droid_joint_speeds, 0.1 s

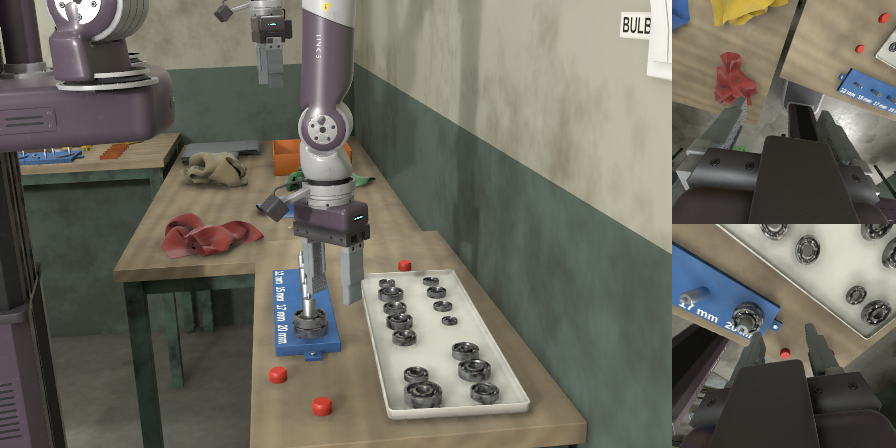R joints 25 44 36 103 -3 -4 -54, 325 -310 101, 1 0 -100, 54 -84 0, 55. L joints 11 11 17 121 0 31 -11, 360 250 333, 0 0 -100, 0 -100 0, 94. Torso joints 918. Base. Camera 82 -1241 473, 25 93 -28, 96 -27 -4

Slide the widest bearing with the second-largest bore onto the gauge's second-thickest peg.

[0.44, 0.21, 0.07, -0.75, 0.97, 0.44, -1.75, 0.42, 0.01, 0.08, -0.19, 0.12, 0.01, -0.01, -0.02, 0.00, -0.008, 0.000, 0.000, 0.00]
